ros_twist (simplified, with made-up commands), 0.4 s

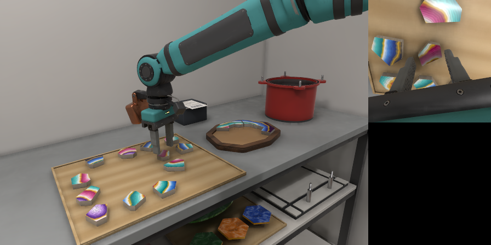R 611 180 45, 0 -1 -100, -28 96 -1, 51. Camera 23 556 359, 74 -58 -33, -63 -78 -4

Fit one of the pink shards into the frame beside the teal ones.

twist: {linear: {x: -0.001, y: -0.001, z: -0.028}, angular: {x: 0.00, y: 0.00, z: 0.00}}
gripper: {position: 0.051}
